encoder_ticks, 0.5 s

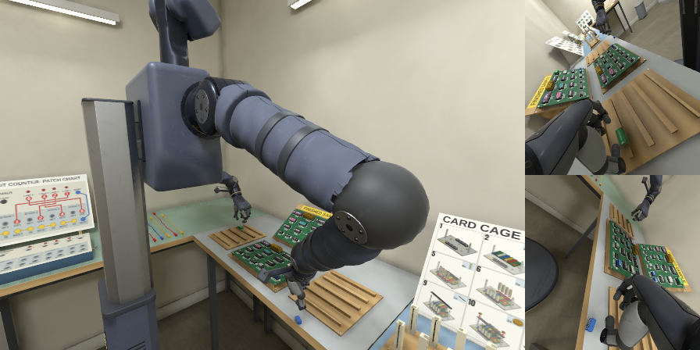R joints 1 71 -65 118 11 -17 9, 270 -239 37, 17 -8 -98, 41 91 0, 17, tips 17 24 106, 17 70 108, 7 44 74, -10 40 66, -21 39 60. L joints 39 55 -69 68 115 -59 -100, 454 346 43, 0 0 -100, -2 100 0, 24, tips 17 -19 107, 17 -74 107, 7 -43 74, -10 -40 66, -21 -39 60. Torso joints 860. Base. Camera -169 -650 506, 60 78 -18, 79 -61 0
2061,2852,1312,3389,2174,1857,2155,17,17,24,106,17,70,108,7,44,74,-10,40,66,-21,39,60,2492,2676,1268,2816,3356,1382,909,24,17,-19,107,17,-74,107,7,-43,74,-10,-40,66,-21,-39,60,860,0,0,2048

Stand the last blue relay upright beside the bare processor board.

2355,2882,1026,3339,2621,1930,1873,18,17,24,106,17,70,108,7,44,74,-10,40,66,-21,39,60,2492,2675,1268,2815,3356,1382,908,24,17,-19,107,17,-74,107,7,-43,74,-10,-40,66,-21,-39,60,861,0,0,2048
